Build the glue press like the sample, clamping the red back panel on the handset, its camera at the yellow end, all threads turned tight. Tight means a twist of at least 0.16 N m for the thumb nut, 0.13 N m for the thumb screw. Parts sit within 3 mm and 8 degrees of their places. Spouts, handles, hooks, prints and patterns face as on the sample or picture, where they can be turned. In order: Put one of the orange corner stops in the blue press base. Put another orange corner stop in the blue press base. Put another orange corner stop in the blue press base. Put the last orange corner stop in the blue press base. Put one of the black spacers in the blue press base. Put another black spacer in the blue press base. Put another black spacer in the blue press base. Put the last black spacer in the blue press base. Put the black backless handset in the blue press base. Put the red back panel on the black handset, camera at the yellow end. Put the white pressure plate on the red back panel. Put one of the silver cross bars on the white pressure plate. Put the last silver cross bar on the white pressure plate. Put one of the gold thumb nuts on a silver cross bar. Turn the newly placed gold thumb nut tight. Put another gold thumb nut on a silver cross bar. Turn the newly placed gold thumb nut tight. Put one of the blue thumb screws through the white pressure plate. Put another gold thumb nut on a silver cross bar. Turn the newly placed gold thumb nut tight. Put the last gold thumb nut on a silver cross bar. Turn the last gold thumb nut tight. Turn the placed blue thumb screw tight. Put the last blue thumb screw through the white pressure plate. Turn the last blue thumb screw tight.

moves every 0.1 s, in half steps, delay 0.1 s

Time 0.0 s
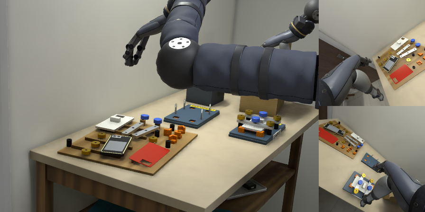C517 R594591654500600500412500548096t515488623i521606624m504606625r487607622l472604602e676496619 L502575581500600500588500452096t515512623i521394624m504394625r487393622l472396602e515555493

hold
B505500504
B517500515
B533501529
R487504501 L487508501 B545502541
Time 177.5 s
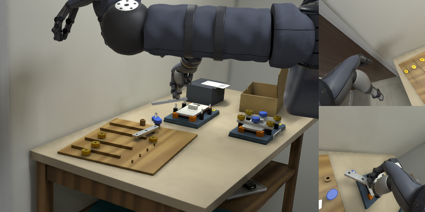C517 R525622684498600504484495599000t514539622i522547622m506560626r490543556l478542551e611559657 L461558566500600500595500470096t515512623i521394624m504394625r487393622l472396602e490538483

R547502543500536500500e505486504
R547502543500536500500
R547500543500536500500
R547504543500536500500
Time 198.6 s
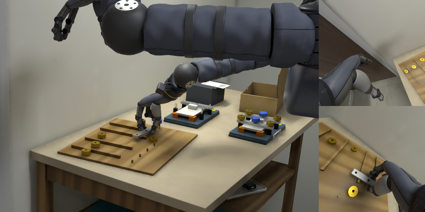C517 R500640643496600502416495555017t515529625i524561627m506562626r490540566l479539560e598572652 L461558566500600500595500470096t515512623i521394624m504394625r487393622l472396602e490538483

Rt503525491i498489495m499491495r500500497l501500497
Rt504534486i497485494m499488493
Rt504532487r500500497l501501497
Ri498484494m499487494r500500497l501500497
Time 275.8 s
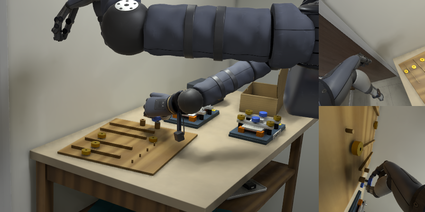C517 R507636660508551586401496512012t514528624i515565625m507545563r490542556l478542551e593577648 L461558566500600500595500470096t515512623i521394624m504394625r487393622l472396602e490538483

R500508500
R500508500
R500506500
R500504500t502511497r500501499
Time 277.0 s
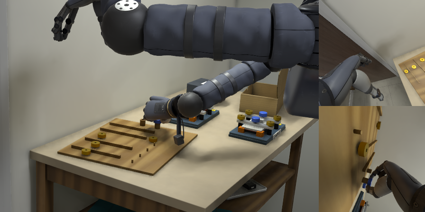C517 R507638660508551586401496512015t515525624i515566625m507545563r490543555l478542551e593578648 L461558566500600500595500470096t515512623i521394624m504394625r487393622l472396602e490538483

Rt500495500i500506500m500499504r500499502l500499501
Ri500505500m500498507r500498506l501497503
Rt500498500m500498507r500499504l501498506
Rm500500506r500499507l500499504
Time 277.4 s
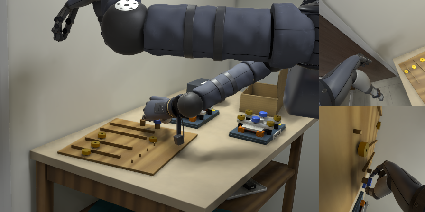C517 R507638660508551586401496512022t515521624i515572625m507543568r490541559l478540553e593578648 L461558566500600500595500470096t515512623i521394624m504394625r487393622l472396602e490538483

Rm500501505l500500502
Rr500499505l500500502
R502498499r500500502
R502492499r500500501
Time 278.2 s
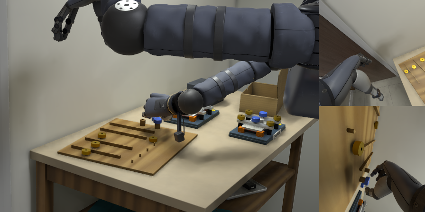C517 R508634660508551585401496512023t515520624i515573625m507544574r490540566l478540559e594576649 L461559566500600500595500470096t515512623i521394624m504394625r487393622l472396602e490538483

hold
R500498500
hold
Rt500501500i500499500
R498498501498504497500t500505500i500495500
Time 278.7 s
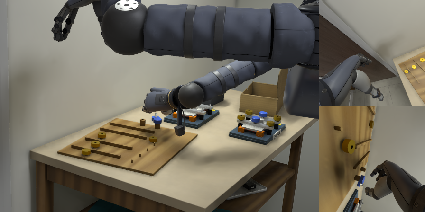C517 R508631660508551585401496512023t515520624i515573625m507544574r490540566l479539560e594576650 L461559566500600500595500470096t515512623i521394624m504394625r487393622l472396602e490538483

R498494504496510493500
R496492512493518493500t500504500i500495500
R495492525492524498500t500504500i500495500e473498496
R494494538491528501500
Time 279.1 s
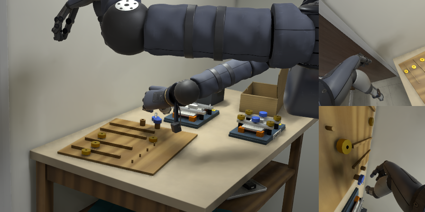C517 R507630662518554582402500522016t515525624i515568625m507544574r490540566l479539560e590575649 L461558566500600500595500470096t515512623i521394624m504394625r487393622l472396602e490538483

R493498548491530504500t500504500
R493502555491528504500t500503499i500496499l500500499
R495506558492528503500t500499500i500499500l500501500
R495510558493528504500t500501500i500498500
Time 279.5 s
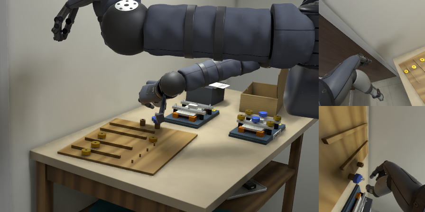C517 R507631672534560572409500542009t515529624i515563625m507544574r490540566l479539559e586576647 L461558566500600500595500470096t515512623i521394624m504394625r487393622l472396602e490538483

R494514557492528505500t501506499i501495499m500500498r500500498l500500499
R495516547492528505500t500500501i500501500m499500500r500500499l500499500
R496514538494528506500t500499500r500500501
R498512525496522505500l500500501
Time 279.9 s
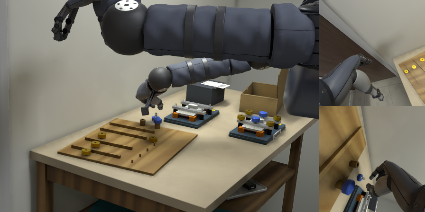C517 R506634683546565560421501561007t515531624i516562625m506544573r490540565l479539559e579578644 L461558566500600500595500470096t515512623i521394624m504394625r487393622l472396602e490538483

R499508513498514504500t500499500m500500501
R499504503497508502500
R499502503498506501500
hold
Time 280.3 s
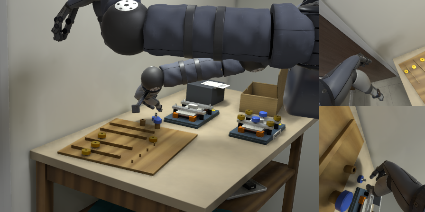C517 R506636685551568553427501569010t515529624i516564625m506544575r490540566l478539560e576578642 L461558566500600500595500470096t515512623i521394624m504394625r487393622l472396602e490538483

hold
hold
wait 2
R500504500
R500512500
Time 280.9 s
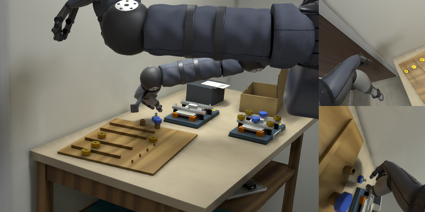C517 R506636686551568553428500569010t515529624i516564625m506544575r490540566l478539560e576578642 L461558566500600500595500470096t515512623i521394624m504394625r487393622l472396602e490538483

R501518497
R501518497
R499516498
R500512500
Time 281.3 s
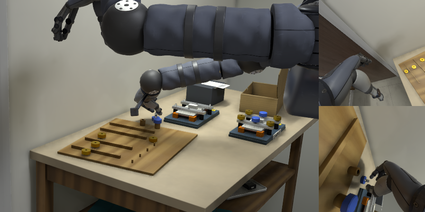C517 R506640685551568553428500569010t515529624i516564625m506544575r490540566l478539560e575580641 L461559566500600500595500470096t515512623i521394624m504394625r487393622l472396602e490538483

hold
R500502500
hold
hold
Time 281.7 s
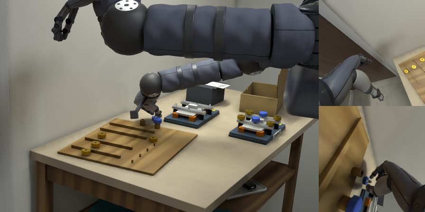C517 R506641685551568553428500569010t515529624i516564625m506544575r490540566l478539560e575580640 L461558566500600500595500470096t515512623i521394624m504394625r487393622l472396602e490538483

Rt500504500i500497500
Rt500505500i500496500
Rt500505500i500496500
Rt500504500i500496500
Rt499504500i500496500
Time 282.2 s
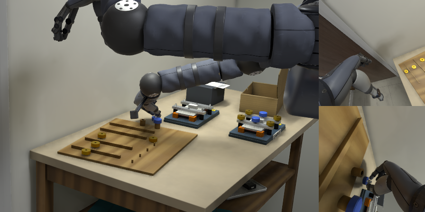C517 R506641685551568553428500569003t515534624i516560625m506544575r490540566l478539560e575580640 L461558566500600500595500470096t515512623i521394624m504394625r487393622l472396602e490538483

Rt500504500i501495500
Rt500504500i501495500
Rt500501500i500498500
Rt500504498i500496498m500500499r500500499l500500499
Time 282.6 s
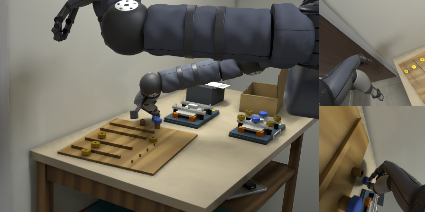C517 R505641685551568553428500569000t515537625i516556626m506544575r490540566l478539560e575580640 L461558566500600500595500470096t515512623i521394624m504394625r487393622l472396602e490538483

Rt501509497i501492497m500500497r500500497l501500497
Rt501510496i501491496
Rt501510497m500500497r500500497l501501497
Rt501510497i501491497m500500497r500500497l501501497
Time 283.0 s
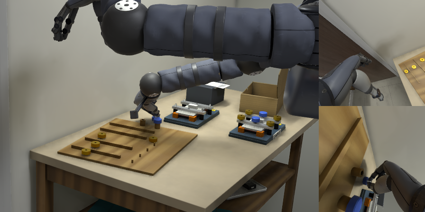C517 R506641685551568553428500569000t515538624i516555625m506544572r490540564l479539557e575580640 L461558566500600500595500470096t515512623i521394624m504394625r487393622l472396602e490538483

Rm500500497r500500497
Ri502490497m500500497r500500497l500500498
R500500500499500503500m500500497r500500497l500500498
R501498502494500506500t502510496i502490496m500500497l500500498
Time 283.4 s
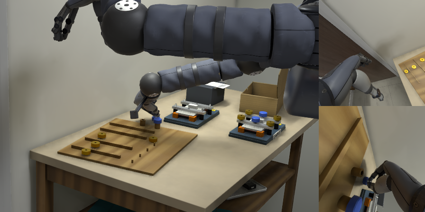C517 R505641685551568553428500569000t515538624i516555625m506544568r490540560l479540554e575580640 L461558566500600500595500470096t515512623i521394624m504394625r487393622l472396602e490538483

R503496501488500510500m500500497r500501497l500501498
R504494502480500518500e530484524
R502492503476500523500m500500497l500501499
R502490503474500526500r499501499l500501499
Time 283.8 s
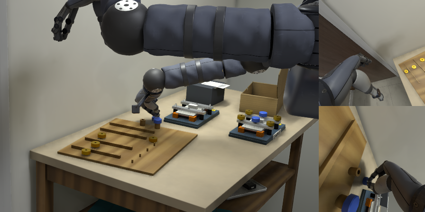C517 R506640686543578545428500569000t515538624i517555625m506544565r491541557l479541552e581578645 L460558566500600500595500470096t515512623i521394624m504394625r487393622l472396602e490538483

R502492503473500527500
R503494505473500525500
R503496505473500525500m500501499r500502499
R502496503474500526500
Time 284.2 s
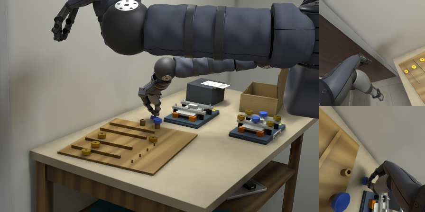C517 R505640686527592528428500569000t515538624i517555625m506544563r490542556l478542551e590575649 L461558566500600500595500470096t515512623i521394624m504394625r487393622l472396602e490538483

R505496504474500526500
R505498504471500526500
R503498505471500526500
R503500505473500525500
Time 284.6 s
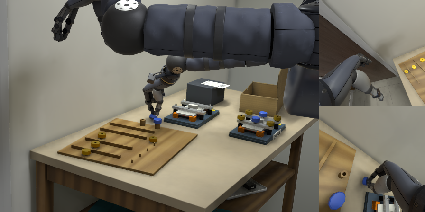C517 R505639686508599508428500569000t515538624i517555625m506545562r490543556l478542551e598573651 L461558566500600500595500470096t515512623i521394624m504394625r487393622l472396602e490538483

R503502505474500526500
R502504503474500526500
R505504504473500525500
R505506504473500525500
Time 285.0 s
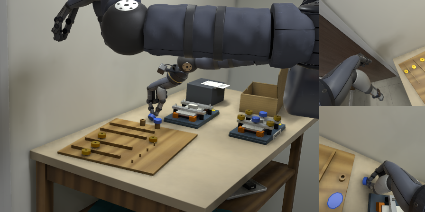C517 R505640686489599488428500569000t515538624i517555625m506545562r490543556l478542551e604572652 L461558566500600500595500470096t515512623i521394624m504394625r487393622l472396602e490538483

R505508504473500525500
R502508503474500526500
R502510503474500526500
R502510503471500526500
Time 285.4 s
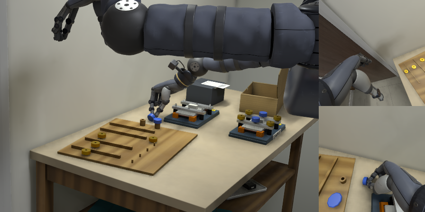C517 R505641686470590469428500569000t515538624i517555625m506545562r490543556l478542551e606574651 L461558566500600500595500470096t515512623i521394624m504394625r487393622l472396602e490538483

R501510502473500525500
R500508500482500519500
R502506499487500513500
R500502500493500507500
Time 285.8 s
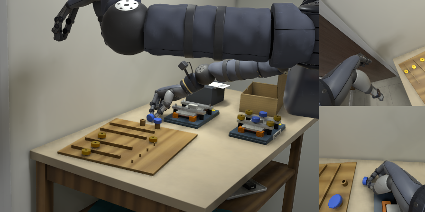C517 R505643686457578455428500569000t515538624i517555625m506545562r490543556l478542551e605581647 L461558567500600500595500470096t515512623i521394624m504394625r487393622l472396602e490538483

R500502500496500505500
hold
hold
hold
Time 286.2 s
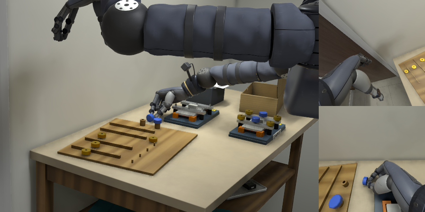C517 R505643686454575453428499569000t515538624i517555625m506545562r490543556l478542551e604583646 L461558566500600500595500470096t515512623i521394624m504394625r487393622l472396602e490538483

Rt501505499i500495499
Rt499500500i500499500
Rt500498500i500501500
Rt500497500i500503500
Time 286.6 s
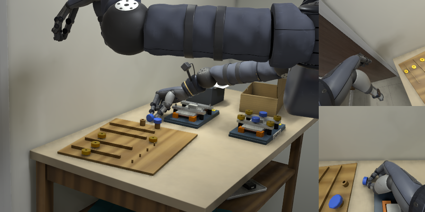C517 R505643686454575453428499569000t515536624i516556626m506545562r490543556l478542551e604583646 L461558566500600500595500470096t515512623i521394624m504394625r487393622l472396602e490538483

Rt501497500i500504500
Rt500492500i499509500m500500502r500499502l500499501
Rt500485500i499516500m500497504r500496504l501497503
Rm500499505r500499505l500498505
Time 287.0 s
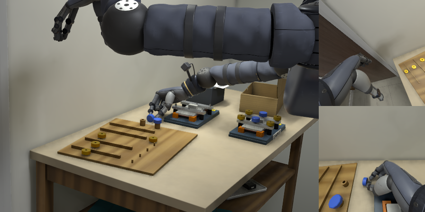C517 R505643686454576453428500569012t515528624i516566625m506544564r490542558l478540552e604583646 L461558566500600500595500470096t515512623i521394624m504394625r487393622l472396602e490538483

Rm500499507r500499503l500499503
Rm500500506r500501504l500500502
Rm500500506r500500504l501500502
hold
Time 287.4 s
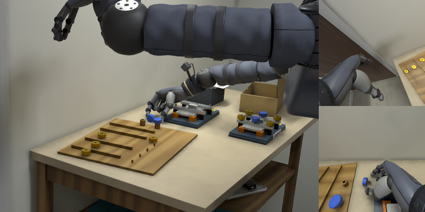C517 R505643686454575453428500569024t515520624i515574625m506543572r490541563l478539556e604583646 L461558566500600500595500470096t515512623i521394624m504394625r487393622l472396602e490538483

R500498500r500500502l500500502
R500496500r500500502l500500502
R499494498502500496500r500499501e505486511
R499492498506500491500r500499501
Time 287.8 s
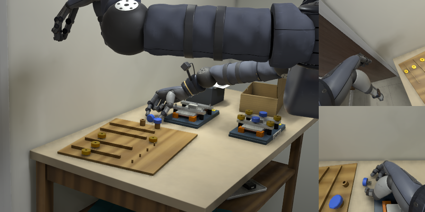C517 R505643686455576453428500569024t515520624i515574625m506544574r490541566l478539559e604581647 L461559566500600500595500470096t515512623i521394624m504394625r487393622l472396602e490538483

R499488498513500487500
R497490495520498482500l500500501
R496490493524498477500
R494490494525498476500
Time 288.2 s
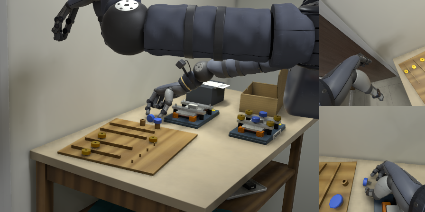C517 R505641686466587464427500569024t515520624i515574625m506544574r490540566l478539560e606574651 L461558566500600500595500470096t515512623i521394624m504394625r487393622l472396602e490538483

R494490494524498477500
R493492493524500477500
R493492493525500476500
R493492493525498476500
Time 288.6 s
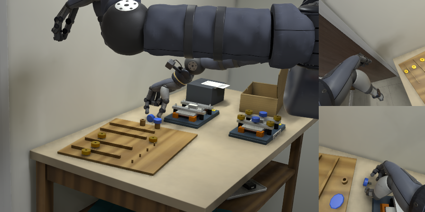C517 R504640685482597481427500568024t515520624i515574625m506544574r490540566l478539560e603569654 L461558566500600500595500470096t515512623i521394624m504394625r487393622l472396602e490538483

R493494493524498477500
R493494493525500479500
R493494490526498478500
R493496490525498476500
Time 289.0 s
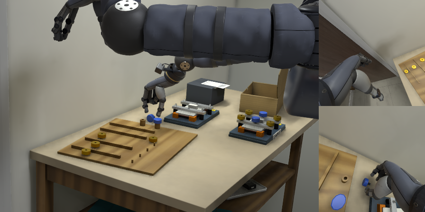C517 R503638684499600499426500567024t515520624i515574625m506544574r490540566l478539560e599570653 L461558566500600500595500470096t515512623i521394624m504394625r487393622l472396602e490538483

R492498491525500476500
R493498493525500476500
R493500493524498477500
R493500493525498479500
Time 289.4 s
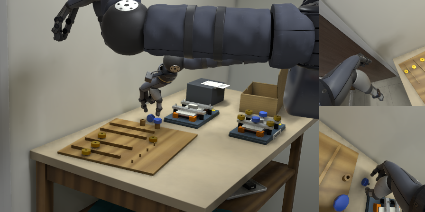C517 R502638683516597517426500567024t515520624i515574625m506544574r490540566l478539560e591572651 L461559566500600500595500470096t515512623i521394624m504394625r487393622l472396602e490538483

R495502492526498478500
R495504492525498476500
R493504493525498476500e459506484
R493504493526500478500e457504482
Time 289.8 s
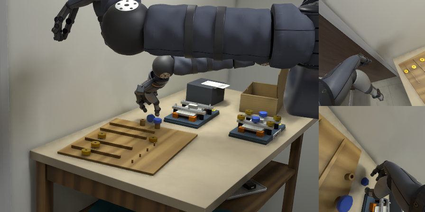C517 R502638682532588536425500566024t515520624i515574625m506544574r490540566l478539560e583574648 L461558566500600500595500470096t515512623i521394624m504394625r487393622l472396602e490538483

R496504493525500479500
R496506493525498479500
R497506495521498481500
R498504497516500487500
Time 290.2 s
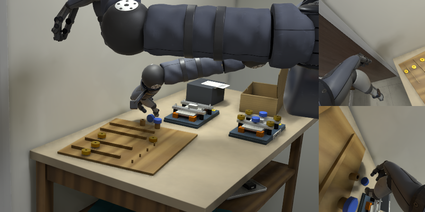C517 R501639682544574550424500565024t515520624i515574625m506544574r490540566l478539560e575576643 L461558566500600500595500470096t515512623i521394624m504394625r487393622l472396602e490538483

R499502498509500492500
R500502500506500494500
hold
hold
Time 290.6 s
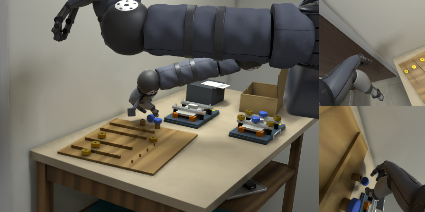C517 R501639682547570554424500566024t515520624i515574625m506544574r490540566l478539560e573577641 L461558566500600500595500470096t515512623i521394624m504394625r487393622l472396602e490538483

hold
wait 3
R502506496502494499500
R504510495502488499500
R505514497
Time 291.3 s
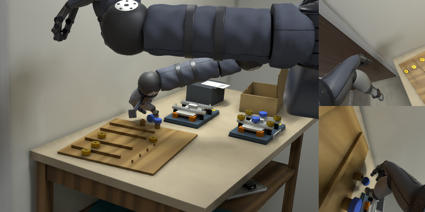C517 R501640681545569557422500562024t515520624i515574625m506544574r490540566l478539560e574577642 L460559566500600500595500470096t515512623i521394624m504394625r487393622l472396602e490538483

R502514499
R501514497
R499510498
R500506500
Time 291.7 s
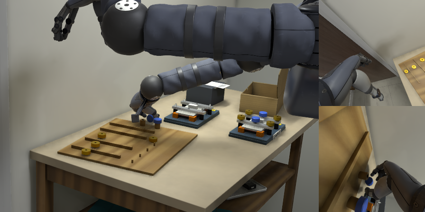C517 R501643681545569557421500561024t515520624i515574625m506544574r490540566l478539560e574578641 L460559566500600500595500470096t515512623i521394624m504394625r487393622l472396602e490538483

hold
hold
hold
Rt500504500i499495500
hold
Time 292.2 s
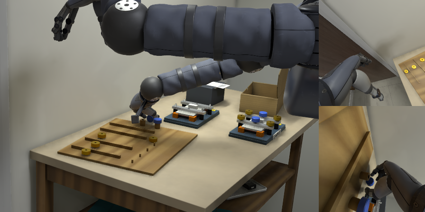C517 R501643681544569557421500562023t515520624i515573625m506544574r490540566l478539560e574579641 L461558566500600500595500470096t515512623i521394624m504394625r487393622l472396602e490538483

Rt500504500i500495500
Rt500503501i500494500
Rt500503501i500494500
Rt500504500i500494500
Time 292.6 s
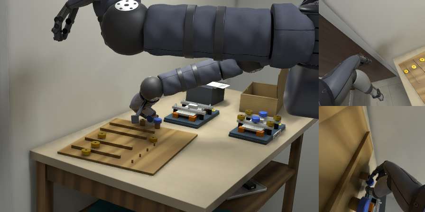C517 R501643681544569557421500562015t515525625i515566626m506544574r490540566l478539560e574579641 L461558566500600500595500470096t515512623i521394624m504394625r487393622l472396602e490538483

Rt500503500i501494500
Rt500505499i501495499
Rt500509498i501492497m500500498r500500498l501500498
Rt501514497i501489496m500500497r500500497
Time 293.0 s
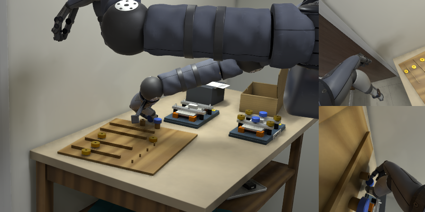C517 R501643681544569557421500562013t515526625i515564626m506544574r490540566l478539559e574579641 L461558566500600500595500470096t515512623i521394624m504394625r487393622l472396602e490538483

Rm500500497r500500497l501501497
Ri502488497m500500497r500500497
Rm500500497r500500497l501500498
Rm500500497r500500497l500500498
hold
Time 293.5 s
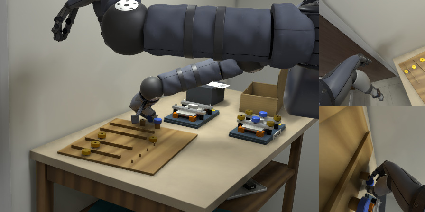C517 R501643681544569557421500562012t515526625i515564626m506544568r490540560l479540555e574579641 L461558566500600500595500470096t515512623i521394624m504394625r487393622l472396602e490538483

R500496500m500500497r500500497l500500498
R500490500
R500482500499500503500t501513496m500500497r500501497l500501498
R502476499496502505500
R502472499492504510500m500501497l500501498
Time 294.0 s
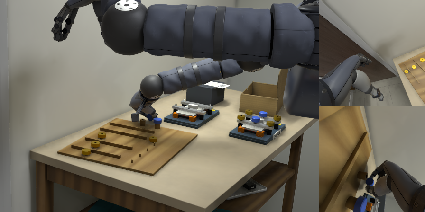C517 R501641681544570556421499562012t515527625i515564626m507544565r491541557l479540553e576577643 L460559566500600500595500470096t515512623i521394624m504394625r487393622l472396602e490538483

R500468500489508517500r499501499
R501468497488510522500
R499472496486512526500
R500478493483514528500r500502499l500501499
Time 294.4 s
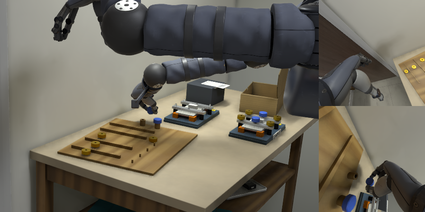C517 R501635680537580548425494566013t515527624i515564626m507545563r490541556l478541551e581575646 L461559566500600500595500470096t515512623i521394624m504394625r487393622l472396602e490538483

R499480491481514529500
R498484489483512528500
R497486488484512530500
R497490485484514530500e525494510
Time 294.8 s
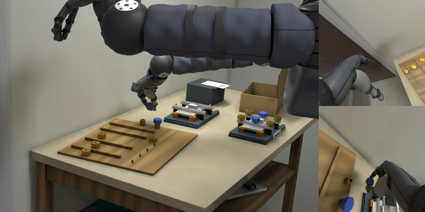C517 R500631678522592533434488575013t515527624i515564626m507545563r490543556l478542550e587574649 L461558566500600500595500470096t515512623i521394624m504394625r487393622l472396602e490538483

R497492485483514528500
R497494485483514528500
R497496485481512529500
R497496485481512529500
